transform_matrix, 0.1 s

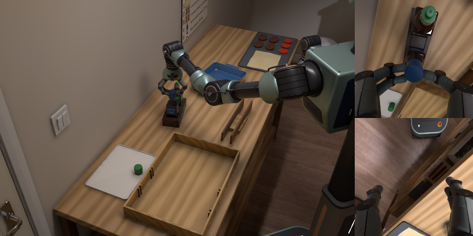R 535 -196 121, 0 0 -100, 0 100 0, 126, tips 0 -75 146, 12 74 147, -12 74 147. L 616 462 164, 0 3 -100, -37 -93 -3, 26, tips 0 24 129, 12 -20 130, -12 -19 130. Base. Camera -805 935 1229, 73 -26 -63, -33 -94 0
right matrix: -1.000 0.000 -0.001 0.535 0.000 1.000 -0.001 -0.196 0.001 -0.001 -1.000 0.121; gripper: 0.126; thumb: 0.000 -0.075 0.146; index: 0.012 0.074 0.147; middle: -0.012 0.074 0.147
left matrix: 0.930 -0.368 0.001 0.616 -0.368 -0.929 0.028 0.462 -0.010 -0.027 -1.000 0.164; gripper: 0.026; thumb: 0.000 0.024 0.129; index: 0.012 -0.020 0.130; middle: -0.012 -0.019 0.130
base: 0.000 0.000 0.000

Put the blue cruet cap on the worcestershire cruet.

right matrix: -1.000 0.000 0.000 0.535 0.000 1.000 -0.002 -0.195 0.000 -0.002 -1.000 0.121
left matrix: 0.621 -0.784 0.009 0.617 -0.784 -0.621 0.016 0.462 -0.007 -0.017 -1.000 0.160; gripper: 0.011; thumb: 0.000 0.009 0.123; index: 0.012 -0.006 0.123; middle: -0.012 -0.006 0.124
